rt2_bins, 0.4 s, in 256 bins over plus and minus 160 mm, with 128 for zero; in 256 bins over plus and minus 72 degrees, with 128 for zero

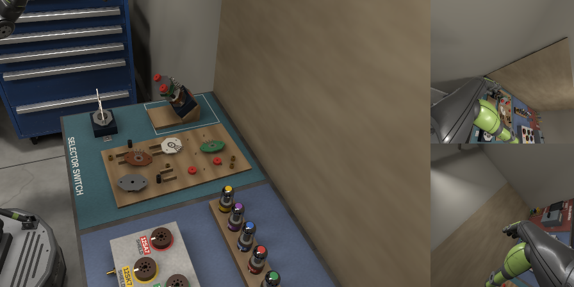R 446 -288 438, 82 55 -14, 57 -82 6, 96, tips 15 -12 123, 21 106 124, 4 106 125, -13 107 122, -28 104 102. L 494 327 318, 34 -94 -5, -86 -34 38, 96, tips 15 12 123, 21 -106 124, 4 -106 125, -13 -107 122, -28 -104 102. Base. Camera 701 -708 684, 14 71 -69, 99 -11 9

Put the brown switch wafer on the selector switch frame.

0 128 127 128 128 128 128 0 128 128 128 128 128 128 128 128 128 128 128 128 128 128 128 128 127 128 128 128 128 0 128 128 128 128 128 128 128 128 128 128 128 128 128 128 128 149 88 131
